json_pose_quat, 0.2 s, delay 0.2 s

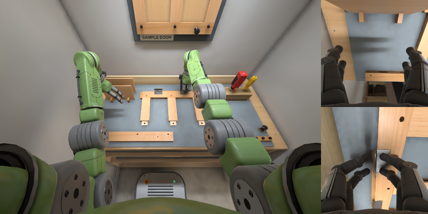R 701 -175 50, 0 0 -100, -100 -5 0, 22, tips 18 -19 146, 18 19 146, -18 19 146, -18 -19 146. L 536 303 146, 0 0 -100, 0 -100 0, 126, tips 18 74 147, 18 -74 147, -18 -74 147, -18 74 147. Base. Head 0 56. Camera 106 0 703, 56 0 -83, 0 -100 0
{"right": {"position": [0.701, -0.175, 0.050], "rotation": [0.000, 0.725, -0.689, -0.001], "gripper": 0.022, "thumb": [0.018, -0.019, 0.146], "index": [0.018, 0.019, 0.146], "middle": [-0.018, 0.019, 0.146], "ring": [-0.018, -0.019, 0.146]}, "left": {"position": [0.536, 0.303, 0.146], "rotation": [0.001, -1.000, -0.001, 0.000], "gripper": 0.126, "thumb": [0.018, 0.074, 0.147], "index": [0.018, -0.074, 0.147], "middle": [-0.018, -0.074, 0.147], "ring": [-0.018, 0.074, 0.147]}, "base": [0.000, 0.000, 0.000], "head": [-0.002, 0.978]}

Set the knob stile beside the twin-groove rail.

{"right": {"position": [0.700, -0.175, 0.051], "gripper": 0.021, "index": [0.018, 0.018, 0.146], "middle": [-0.018, 0.020, 0.146]}}
